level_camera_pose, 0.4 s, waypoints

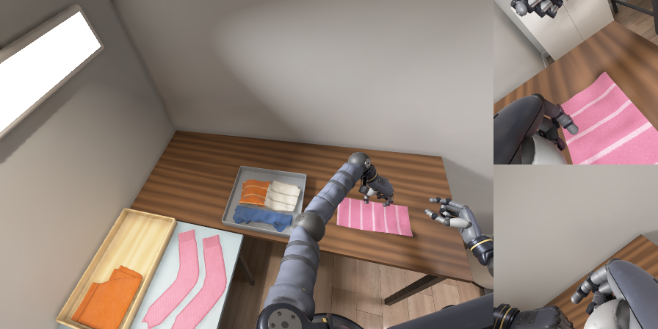R 501 782 377, -77 17 62, 63 0 78, 21, tips 15 22 124, 15 72 125, 7 44 75, -10 40 66, -21 39 60. L 391 912 471, -4 99 -10, -96 -1 27, 32, tips 15 -15 124, 15 -79 126, 6 -44 74, -10 -40 66, -21 -39 60. Base. Camera 972, -11 78 61, 99 14 0
R625695344423517562563500578021t500500500i500500500m500500500r500500500l500500500 L598728368496599490404499527032t500500500i500500500m500500500r500500500l500500500 B500500500

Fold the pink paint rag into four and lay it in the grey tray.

L598739368496599490404499527032i500501500
